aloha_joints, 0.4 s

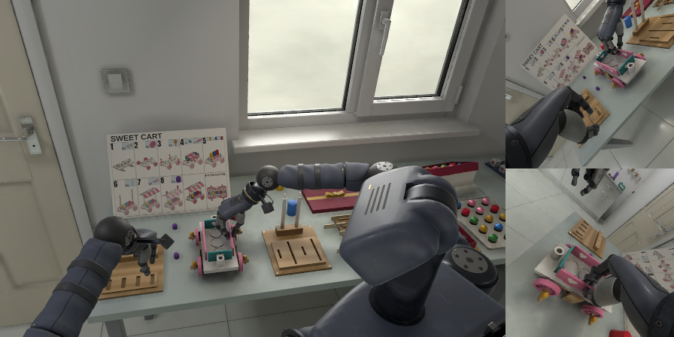R joints 93 24 -101 76 108 -43 -24, 619 -5 93, 5 3 -100, 36 93 5, 0, tips 15 38 124, 24 53 126, 7 54 125, -10 43 55, -22 42 51. L joints 82 66 -73 108 86 -63 7, 541 260 162, 0 0 -100, -82 57 0, 11, tips 15 -28 124, 16 -66 125, 6 -43 74, -10 -41 66, -21 -39 60. Torso joints 576. Base. Camera -158 381 868, 73 -43 -53, -50 -87 2
[1.437, 1.154, -1.277, 1.884, 1.493, -1.104, 0.125, 0.12, 0.015, -0.028, 0.124, 0.016, -0.066, 0.125, 0.006, -0.043, 0.074, -0.010, -0.041, 0.066, -0.021, -0.039, 0.060, 1.623, 0.422, -1.760, 1.335, 1.893, -0.753, -0.425, 0.00, 0.015, 0.038, 0.124, 0.024, 0.053, 0.126, 0.007, 0.054, 0.125, -0.010, 0.043, 0.055, -0.022, 0.042, 0.051, 0.576, 0.000, 0.000, 0.000]

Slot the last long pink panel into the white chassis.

[1.437, 1.153, -1.277, 1.883, 1.492, -1.104, 0.125, 0.12, 0.015, -0.028, 0.124, 0.016, -0.065, 0.125, 0.006, -0.044, 0.074, -0.010, -0.041, 0.066, -0.021, -0.039, 0.060, 1.614, 0.421, -1.760, 1.331, 1.889, -0.747, -0.428, 0.00, 0.017, 0.052, 0.119, 0.022, 0.045, 0.123, 0.006, 0.047, 0.122, -0.010, 0.043, 0.056, -0.021, 0.042, 0.051, 0.576, 0.000, 0.000, 0.000]
